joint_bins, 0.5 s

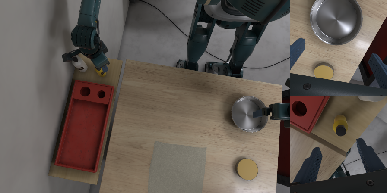R joints 27 111 -40 96 -73 77 -137, 309 -580 136, 0 0 -100, -77 -63 0, 60. L joints 102 19 -92 85 -79 93 -113, 479 42 187, 0 0 -100, 0 100 0, 110. Torso joints 407. Base. Camera 581 -384 922, -19 -2 -98, -7 100 -1

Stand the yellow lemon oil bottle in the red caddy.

124 119 123 117 123 121 122 105 128 128 128 128 128 128 128 255 128 128 128 128
